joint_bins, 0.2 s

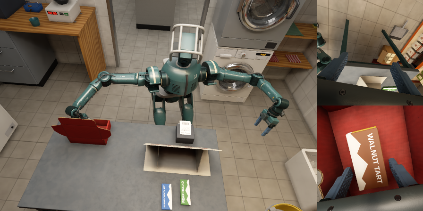R joints 80 103 -93 62 -68 86 -118, 220 -696 33, 7 25 -97, 96 -27 0, 73. L joints 95 67 -79 80 -76 91 -86, 513 395 180, 18 -31 -93, 96 -16 24, 86. Torso joints 284. Base. Camera 1031 -426 1194, -62 17 -76, 21 98 4

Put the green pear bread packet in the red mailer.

128 131 148 131 119 144 134 170 126 99 119 70 122 147 129 188 128 128 128 128
